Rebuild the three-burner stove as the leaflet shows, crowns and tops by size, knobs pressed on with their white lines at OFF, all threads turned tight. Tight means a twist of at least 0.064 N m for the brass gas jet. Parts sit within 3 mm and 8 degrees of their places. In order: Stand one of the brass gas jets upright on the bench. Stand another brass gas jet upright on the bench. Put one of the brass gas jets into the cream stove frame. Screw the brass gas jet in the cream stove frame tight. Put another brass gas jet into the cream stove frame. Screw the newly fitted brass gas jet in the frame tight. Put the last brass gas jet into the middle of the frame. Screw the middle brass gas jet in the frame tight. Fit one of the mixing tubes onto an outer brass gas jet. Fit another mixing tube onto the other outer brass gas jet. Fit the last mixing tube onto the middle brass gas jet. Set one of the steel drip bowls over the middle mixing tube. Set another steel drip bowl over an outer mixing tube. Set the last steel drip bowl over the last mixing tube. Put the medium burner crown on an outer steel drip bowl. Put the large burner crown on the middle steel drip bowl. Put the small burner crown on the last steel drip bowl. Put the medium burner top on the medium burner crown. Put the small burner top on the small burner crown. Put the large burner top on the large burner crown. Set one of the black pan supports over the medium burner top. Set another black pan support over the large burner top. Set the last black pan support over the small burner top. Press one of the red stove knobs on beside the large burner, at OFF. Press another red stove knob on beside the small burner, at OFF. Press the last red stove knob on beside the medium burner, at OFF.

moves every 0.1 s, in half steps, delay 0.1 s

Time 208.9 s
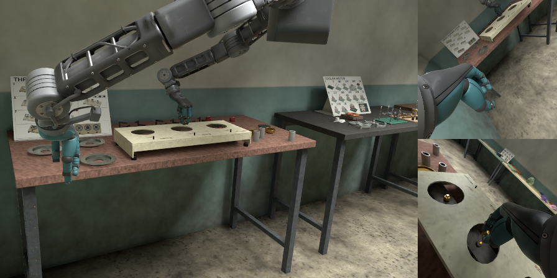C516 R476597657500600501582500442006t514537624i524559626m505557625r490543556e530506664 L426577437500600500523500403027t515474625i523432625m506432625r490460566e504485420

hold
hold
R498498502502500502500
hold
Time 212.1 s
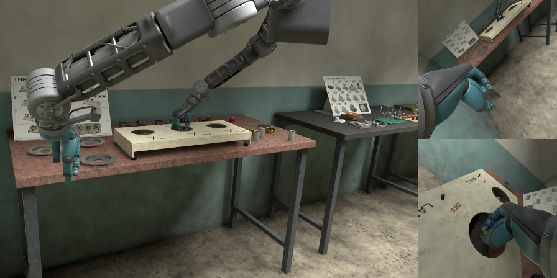C516 R475608656500600501412500452006t515536624i524558625m506556625r490543556e564504678 L427578437500600500523500403027t515474625i523432625m506432625r490460566e504485420

R498502496500538500500e521514493
R498502496500538500500
R498502498500540500500
R498502498500540500500
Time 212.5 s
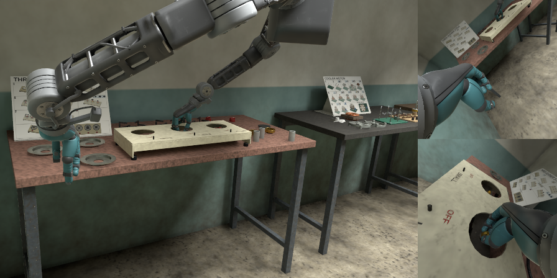C516 R475608655500600501403500476006t515535624i524557625m506556624r490543556e568505678 L427578437500600500523500403027t515474625i524432625m506432625r490460566e504485420

R498502496500548502500e549560454
R496502496500568502500
R496502498500586500500
R496500500500600500500
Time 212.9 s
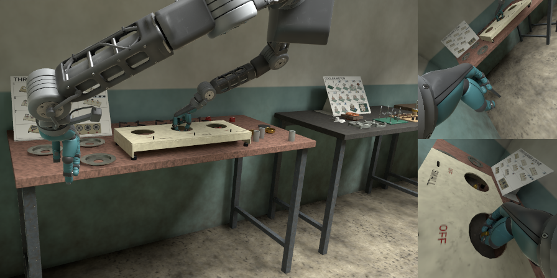C516 R475608655500600500401500515006t515535624i524557625m506555624r490543556e577516669 L427578437500600500523500403027t515474625i524432625m506432625r490460566e504485420

R496500500500606502500
R496500500500610502500e483580373
R496500500500612500500
R496500502502612500500
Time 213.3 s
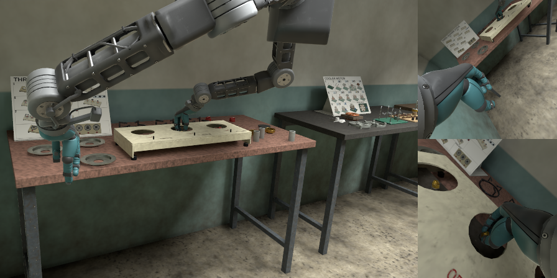C516 R476608655500600499435500576006t514535624i524557625m506556624r490543556e581533646 L427577437500600500523500403027t515474625i524432625m506432625r490460566e505485420

R496500500502606500500t502515495i499493497e422538402
R498498500502584500500
R498498500502558500500e448508470
R498500502502530500500
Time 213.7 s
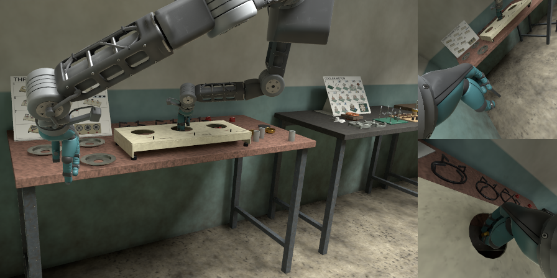C516 R476608655499600500498500600006t513536624i525556624m506557625r490543556e567542626 L426577437500600500523500403027t515474625i524432625m506432625r490460566e504485420

hold
R498498502500502500500
hold
hold
Rt502508498i499497499m500498499
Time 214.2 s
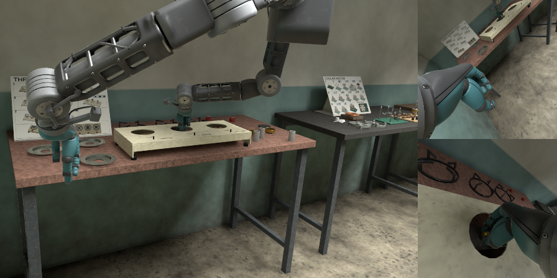C516 R476608655500600500503500600006t513535624i525557624m506556625r490543556e565542626 L426577437500600500523500403027t515474625i524432625m506432625r490460566e505485420

Rt500499500i500499500m500499500
Rt500498500i500502500m500502500
Rt500496500i500504500m500505500
R498500500i500504500
Ri500503500
Rm500503500r500499502
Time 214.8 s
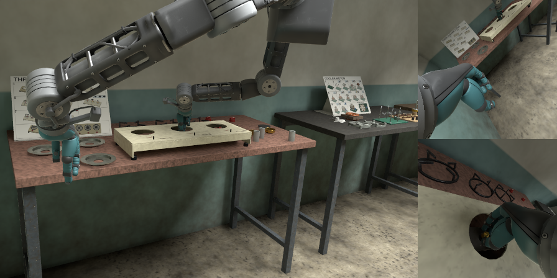C516 R475608655500600501503499600015t513531624i525561625m506561625r490543556e565542626 L426578437500600500523500403027t515474625i524432625m506432625r490460566e504485420

Rt501499500i499502500r500498505
R500502500500492500500t502499500r500499505
R502506500500476500500i499502501r500499505
R502506500500450500500m500501501r500499505
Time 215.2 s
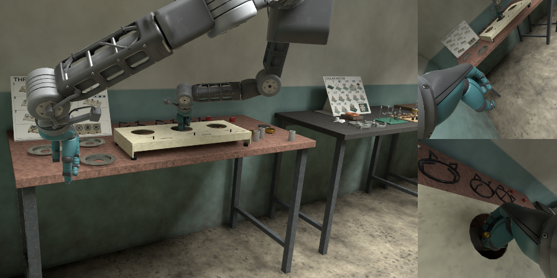C516 R475608655500600501499499600018t514530624i524562625m506563625r490542560e565541626 L426577437500600500523500403027t515474625i524432625m506432625r490460566e504485420

R502504502500422500500r500499504
R502502502500400500500r500499503e571464592
R502500502500392500500
R500500500498390500500
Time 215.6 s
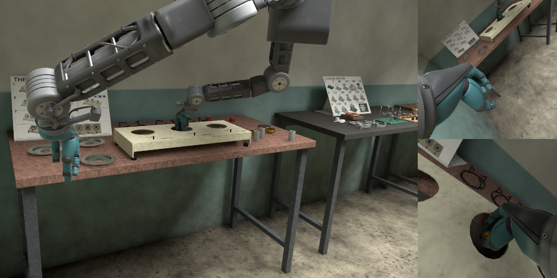C516 R476609655500600501439499579019t515530624i524563625m506564626r490540565e579535643 L427577437500600500523500403027t515474625i524432625m506432625r490460566e504485420

R500500498498390500500r500500501e522422622
R500500498498392500500
R500498502498400500500
R498498502496410500500
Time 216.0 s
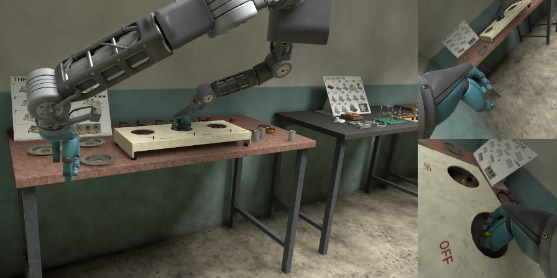C516 R475609655500600501404500526019t515530624i524563625m506564626r490540566e581524660 L427578437500600500523500403027t515474625i523432625m506432625r490460566e504485420

R500498504498432500500
R501498506498454500500
R502500500498464500500
R500500500498466500500
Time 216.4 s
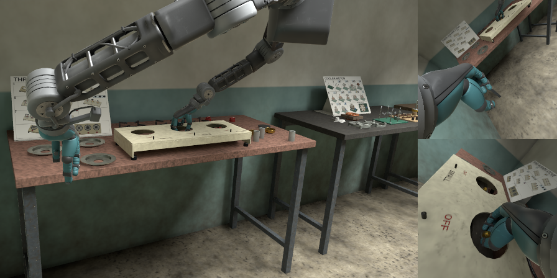C516 R476609655500600501401500483019t515530624i524563625m506564626r490540566e572509674 L426578437500600500523500403027t515474625i524432625m506432625r490460566e504485420

R500500502498466500500
R500500502500466500500
R500500502500464500500
R500498498500462500500
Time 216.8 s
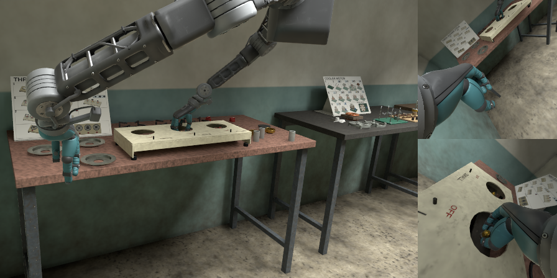C516 R475609655499600501408500461019t515530624i524563625m506564626r490540566e564502679 L426578437500600500523500403027t515474625i524432625m506432625r490460566e504485420

R498498498498450500500e498528482
R498498498498434500500e498548470
R500500498498422500500
R500500500500410500500
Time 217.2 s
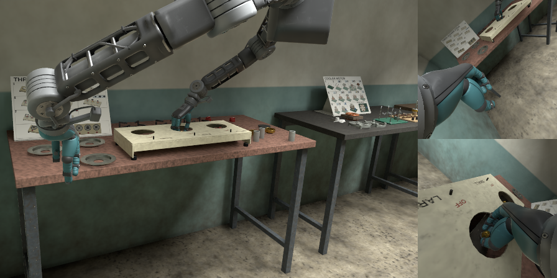C516 R475608655500600500429500430019t515530624i524563625m506564626r490540566e562506676 L426578437500600500523500403027t515474625i524432625m506432625r490460566e504485420

R498498500500400500500
R496498500500392500500
R498500500502390500500
R498500502502390500500
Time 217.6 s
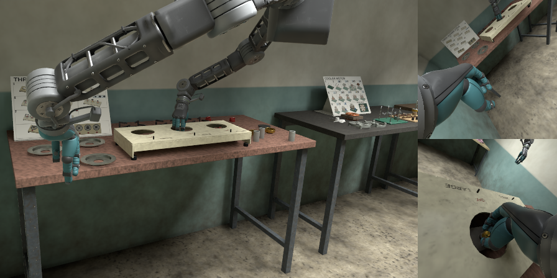C516 R475609655499600499490499401019t515530624i524563625m506564626r490540566e550512669 L426578437500600500523500403027t515474625i524432625m506432625r490460566e504485420

R500500502502390500500
R500500502502390500500
R500500502504392500500
R498498502504414500500
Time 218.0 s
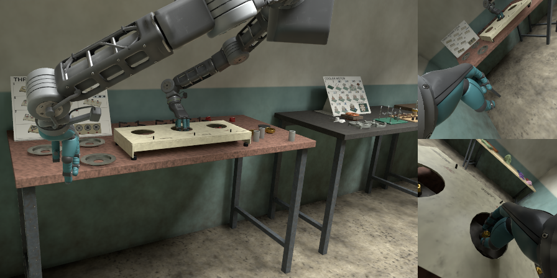C516 R476609655499600499560500420019t515530624i524563625m506564626r490540566e532513659 L426578437500600500523500403027t515474625i524432625m506432625r490460566e504485420

R498498502504440498500e465488478
R500500504504468498500
hold
R500502500
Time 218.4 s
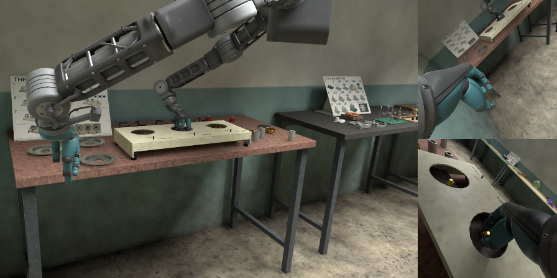C516 R475608655500600500585500448019t515530624i524563625m506564626r490540566e524511654 L426577437500600500523500403027t515474625i523432625m506432625r490460566e504485420

Rt500504501i500495500m500495500
Rm500494500
Rt500504500i500494500m500494500
Rt500506500i500494500m500494500
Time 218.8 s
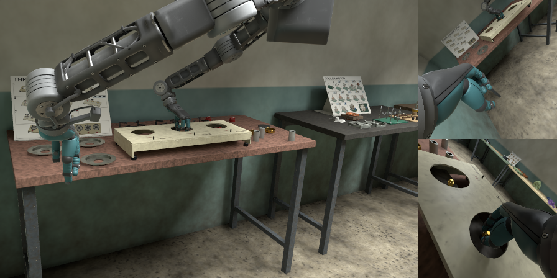C516 R475609655500600500585500448012t515533625i524560626m506559626r490540566e523511653 L426577437500600500523500403027t515474625i524432625m506432625r490460566e504485420

Rt500502500i500499500m500494500
Rt500505499i499497499m500498499
Rt501511496i498495498m500496497r500500498
Rt502516494i498492497m500494495r500500497
R500500500500502500500t501512496i499494498m500495497
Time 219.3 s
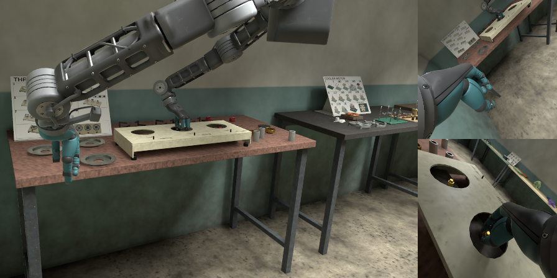C516 R475609655500600500585500447009t515534625i524558626m506557626r490540566e523511653 L426578437500600500523500403027t515474625i524432625m506432625r490460566e504485420

R500500500500514500500r500500497
R500500500500532502500r500500497
R500500500500562502500i499494497
R500500500500588500500t502512496r500500497
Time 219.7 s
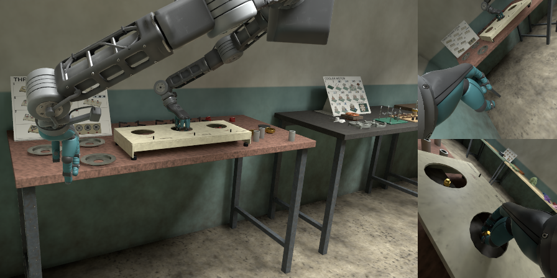C516 R475609655500600501580501439007t514535624i524558626m506557625r490540562e525511654 L426577437500600500523500403027t515474625i524432625m506432625r490460566e504485420

R500500500498604500500i498493497m500495498
R500500500498608500500t503513496r500501497e589502554
R502500500500610502500t503515495i498492498m499494498r500501497
R500500500500610500500
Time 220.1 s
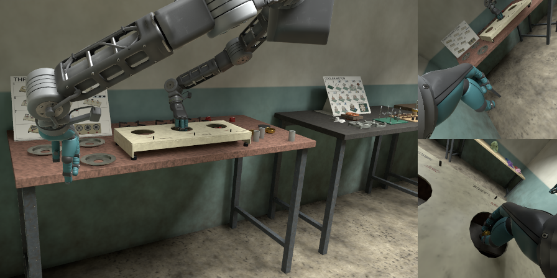C516 R475609655500600501526501403007t514535624i524558625m506557625r490541559e538513663 L426578437500600500523500403027t515474625i524432625m506432625r490460566e504485420

R502500500498610502500i498491497r500501498
R500500498498608502500e593482539
R500500498500596502500t502516495r499501499
R500500498500584500500e548468529
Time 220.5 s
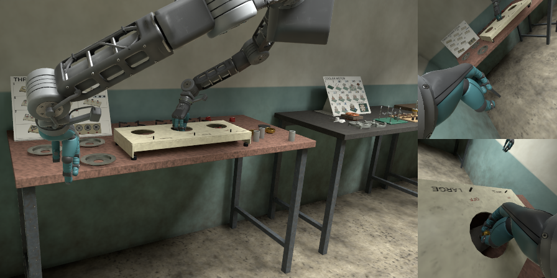C516 R475609655500600500452500412006t515535624i524557625m505556625r490542556e557511672 L427578437500600500523500403027t515474625i524432625m506432625r490460566e504485420

R500502500500574500500
R500502500500562500500
R500502500500550500500
R500502498500542500500
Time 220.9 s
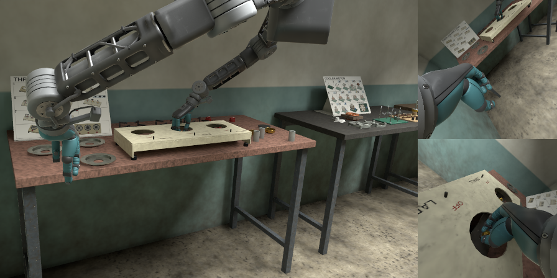C516 R475609655500600501413500451006t515535624i524557625m505556625r489543556e565504678 L426578437500600500523500403027t515474625i524432625m506432625r490460566e504485420

R500502498500540500500e522510495
R500500498500540500500
R500500498500540500500
R498502498500540500500e544548467
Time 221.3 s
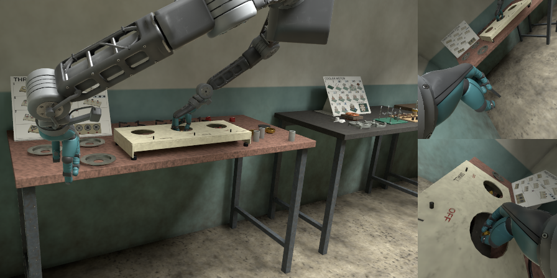C516 R476608655500600500404500473006t515535625i524557625m505556625r489543556e568506677 L426578437500600500523500403027t515474625i523432625m506432625r490460566e504485420

R498502498500550500500t501516494r500501500
R498500498500568500500
R498500498500586500500
R498500500500600500500
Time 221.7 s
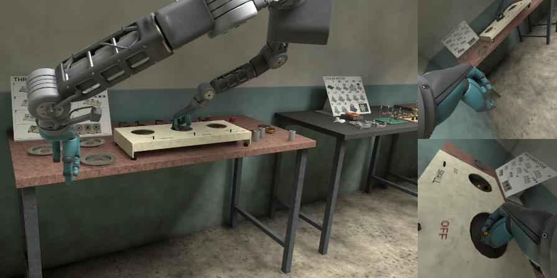C516 R475608655500600500400500507006t514535624i524557625m505556625r489543556e578517668 L427578437500600500523500403027t515474625i524432625m506432625r490460566e505485420

R498500502500608500500
R498500502502610500500
R498500502502612500500e455564374
R498500502502612498500
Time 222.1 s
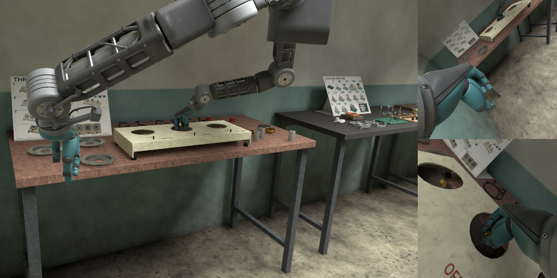C516 R475609655499600500428500570006t514535624i524557625m505556625r489544556e581535643 L427578437500600500523500403027t515474625i524432625m506432625r490460566e505485420

R500500500500606498500e419530413
R500498500500584498500m501497498
R500498500500558498500e447504478
R500500500500530498500
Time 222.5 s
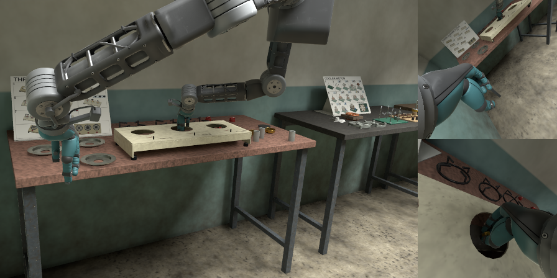C516 R475609655499600500490500599006t514535624i524557625m505556625r489544556e569542625 L426577437500600500523500403027t515474625i524432625m506432625r490460566e505485420

hold
hold
hold
hold
hold
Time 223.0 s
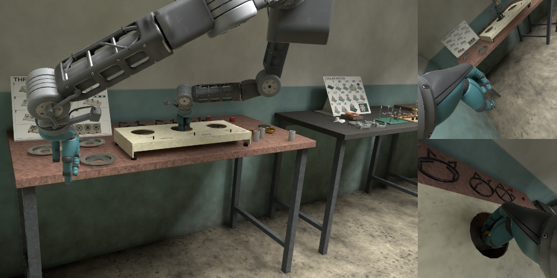C516 R475609655499600500503500600007t514535624i524557625m506557625r489544556e565542625 L426577437500600500523500403027t515474625i524432625m506432625r490460566e504485420

R500498502t504516494m499494498
hold
R500498504
hold
hold
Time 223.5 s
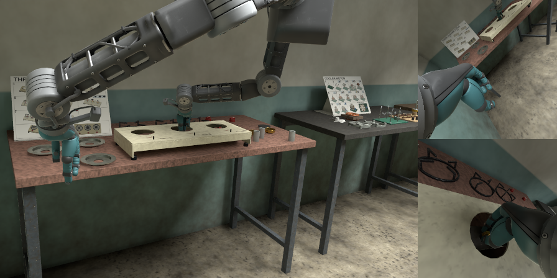C516 R475609655500600500503500600006t515535624i524557625m505556625r489544556e565542625 L426577437500600500523500403027t515474625i523432625m506432625r490460566e504485420

Rt501508498i499496499m500498500
Rt499500500i500501500m500501500
Rt500498500i500502500m500503500
Rt500497500i500504500m500505500
Rt500497499i500504500m500505500
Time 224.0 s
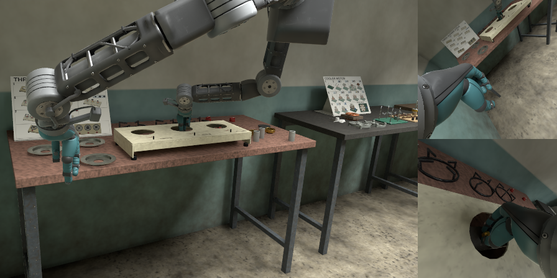C516 R475609655500600500503500600010t515533625i524558625m505557625r489544556e565542625 L426577437500600500523500403027t515474625i524432625m506432625r490460566e504485420

Ri500504500
Ri500502500
Ri500502500m500501500r500499501
R500500498500492500500m500501500r500498505
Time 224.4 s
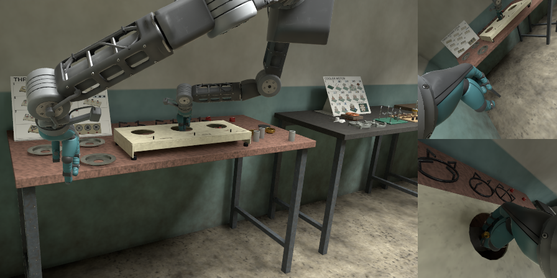C516 R475608656500600500503500600017t515530624i524563625m505562625r489544556e565542625 L426578437500600500523500403027t515474625i524432625m506432625r490460566e504485420

R500500498500476500500m501502500r501497506
R502502500500450500500t500500501r501498507
R502502502500422500500r500499505e564480567
R502500502500400500500r500500504
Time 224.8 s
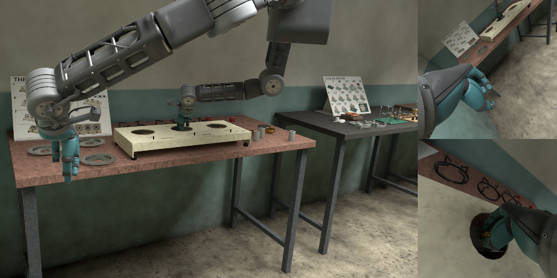C516 R475609655500600500480500598019t515530624i524564625m506564625r490540563e569541628 L426577437500600500523500403027t515474625i524432625m506432625r490460566e504485420

R500498502500392500500
R500500500500390502500e548436615
R500500498498390502500r500500501
R500500500498392500500
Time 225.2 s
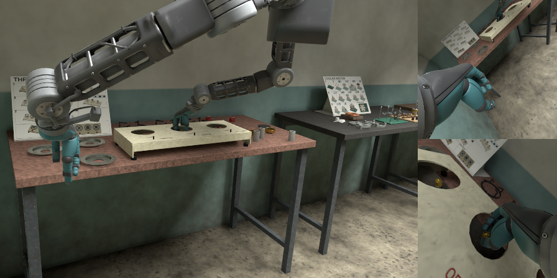C516 R475609655500600501419499559019t515530625i524564625m506564625r490540565e581533647 L426577437500600500523500403027t515474625i524432625m506432625r490460566e504485420

R500500498498400500500
R500500500498410500500
R502500502498432500500
R501498506498452500500
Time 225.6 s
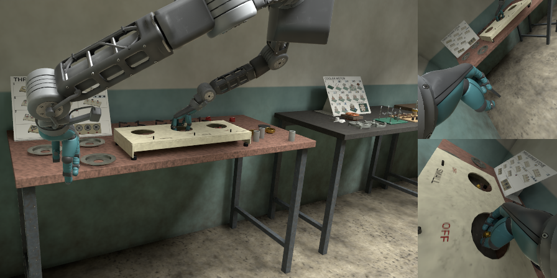C516 R475609655500600501400500497019t515530625i524564625m506564625r490540566e577516669 L427578437500600500523500403027t515474625i524432625m506432625r490460566e504485420

R500500500496462500500
R500500502498464500500
R500498504500464500500
R502498502500464498500
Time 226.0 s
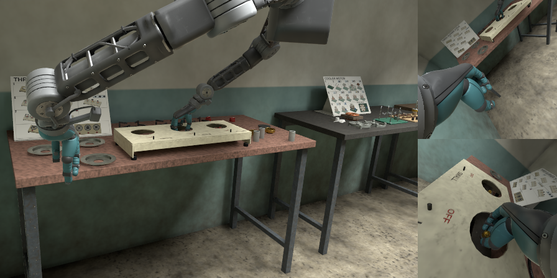C516 R475609655499600500404500471019t515530625i524564625m506564625r490540566e568505677 L426578437500600500523500403027t515474625i524432625m506432625r490460566e504485420

R500500502500464498500
R498500498498458500500
R498500496498444500500e498534480
R500498496498430500500
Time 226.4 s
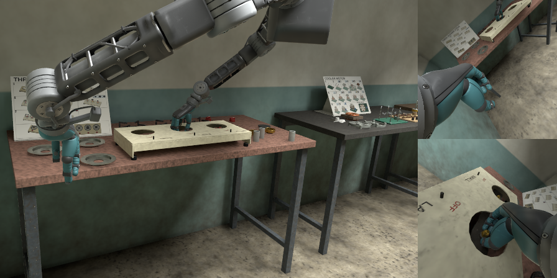C516 R475609656500600501416500446019t515530625i524564625m506564625r490540566e563502678 L426578437500600500523500403027t515474625i524432625m506432625r490460566e504485420

R500498498498420500500
R498498500500408502500
R496500500500396502500
R498500500500390500500
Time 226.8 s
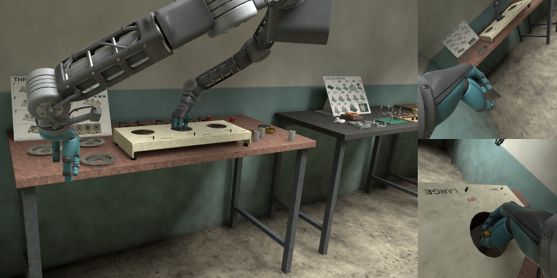C516 R475609656499600500468500405019t515530625i524564625m506564625r490540566e553511671 L426578437500600500523500403027t515474625i524432625m506432625r490460566e504485420

R498500500502390500500
R500498502502390500500
R500500502502390498500
R498500502504390498500
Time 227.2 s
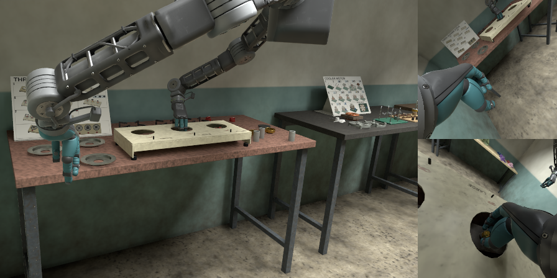C516 R476608655499600499533500405019t515530625i524564625m506564625r490540566e539512664 L426578437500600500523500403027t515474625i524432625m506432625r490460566e504485420

R498500500504398500500
R500500502504422500500
R502500502502450498500e472490483
R500500502502476500500
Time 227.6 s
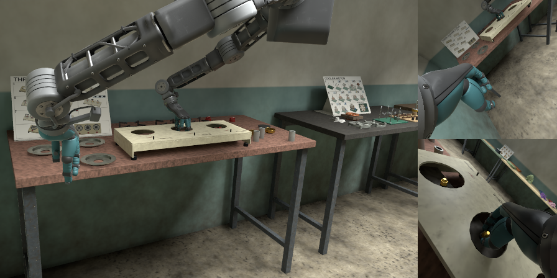C516 R475608655499600500581500442019t515530625i524564625m506564625r490540566e525512655 L426578437500600500523500403027t515474625i524432625m506432625r490460566e504485420

R498500502502492500500
hold
Rt500506500i500495500m500496501
hold
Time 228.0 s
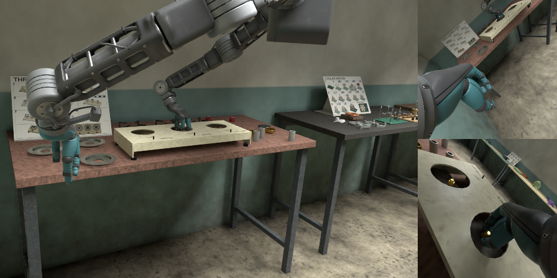C516 R475609655500600500585500447019t515530625i524564625m506564625r490540566e523510654 L426578437500600500523500403027t515474625i524432625m506432625r490460566e504485420

Rt500506500i500495500m500495500
Rt500506500i500495500
Rt500501499i500494500m500499499
Rt501506498i499498499m500497499
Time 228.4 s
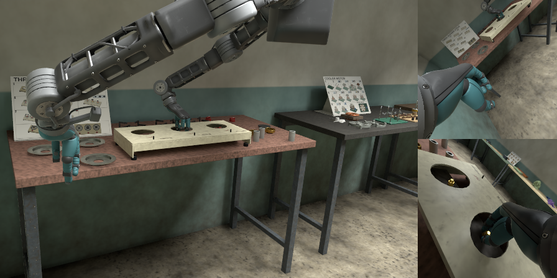C516 R475608655500600500585500447010t515535625i524558626m506561626r490540566e523510654 L426578437500600500523500403027t515474625i524432625m506432625r490460566e504485420

Rt501512496i499496498m499493497r500500497
Rt502515495m499492497
R500500500500504500500t501512496i499496498m500494497r500500497
R500500500500518500500m500494498r500500497
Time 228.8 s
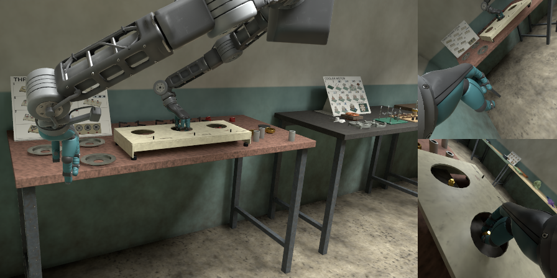C516 R475609656500600500585501447007t515536624i524557625m506559625r490540564e523511654 L426578437500600500523500403027t515474625i524432625m506432625r490460566e504485420

R502500500500540500500
R502500500500570500500r500500497
R502500500500594500500
R502500498500606500500t501513496i499495498r500501497
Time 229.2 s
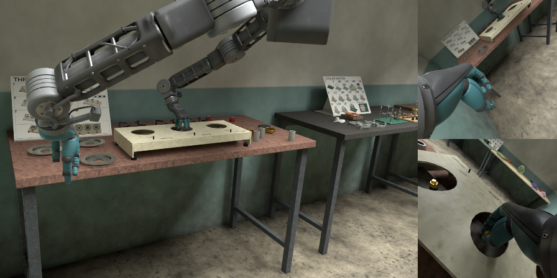C516 R475609656500600501555501416007t515536624i524557625m506559626r490541560e530512659 L426577437500600500523500403027t515474625i524432625m506432625r490460566e504485420

R500500498498610500500t502514495i498494498m500493497e593502555
R500500498498610502500t502516495m500492497r500501497
R500500498500610502500t502516494i498494498r500501498
R498500498500610502500t501514495i499494498m500493497
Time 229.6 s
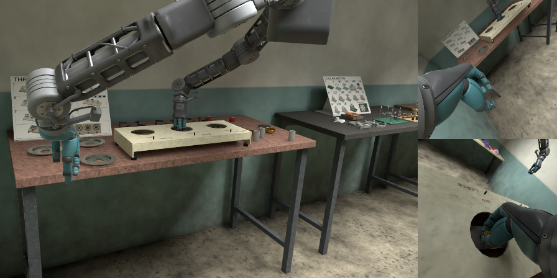C516 R476609656500600501492501400007t515536624i523557625m506559626r490542557e544512667 L427578437500600500523500403027t515474625i524432625m506432625r490460566e504485420

R498500500498604500500t501513496i499495498m500494497r500501499e585478536
R498500500498592500500t500512496r500501499
R498500500500580500500t501514495
R498500500502572502500t501515495i499494498m500493497e523466523
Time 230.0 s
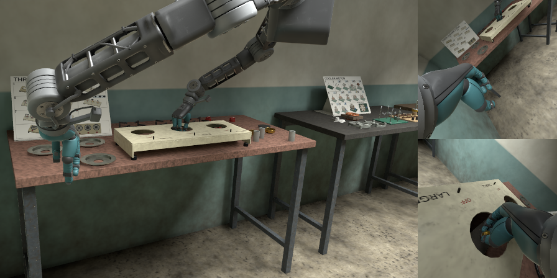C516 R476609655500600500431500428007t515536624i524557625m506559625r490543556e561508674 L427578437500600500523500403027t515474625i524432625m506432625r490460566e505485420

R498500502502558502500t501516494
R498500502500548500500m499492497
R498502500498540500500i498493498m499492497e509496505
R496500500498538500500i498494498e525518493
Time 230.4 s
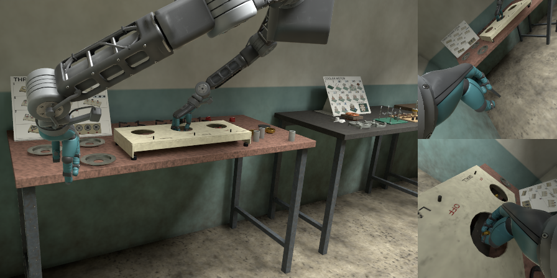C516 R476608655500600500409500459007t515536624i524557625m506559625r490543556e564503678 L427578437500600500523500403027t515474625i524432625m506432625r490460566e504485420

R496500500500538500500
R496500500502540500500
R496500502502540500500
R496500500500548500500
